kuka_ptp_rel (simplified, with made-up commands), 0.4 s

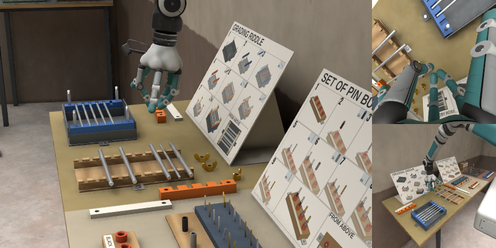R joints 14 56 82 -2 51 -6, 616 -141 116, -17 1 -99, 98 -11 -17, 11, tips 0 -13 146, 112 -36 130, 8 11 147, -8 11 147, -112 -36 130. Torso joints 861. Base. Camera 145 -1547 578, 34 88 -33, 93 -37 -1

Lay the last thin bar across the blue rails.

PTP_REL {A1 9.53, A2 -1.35, A3 2.35, A4 0.86, A5 -8.31, A6 -9.48}
GRIP(10.4)
